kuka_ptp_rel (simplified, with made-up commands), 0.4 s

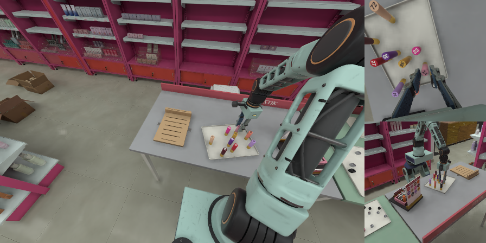R joints 19 34 11 105 -9 42 -108, 508 -89 80, 0 -1 -100, 96 27 0, 31. Torso joints 361. Base. Camera -5 152 672, 62 14 -77, 22 -98 0

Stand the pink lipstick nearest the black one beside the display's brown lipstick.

PTP_REL {A1 -0.02, A2 0.03, A3 0.01, A4 -0.06, A5 0.01, A6 0.07, A7 0.01}
GRIP(0.0)
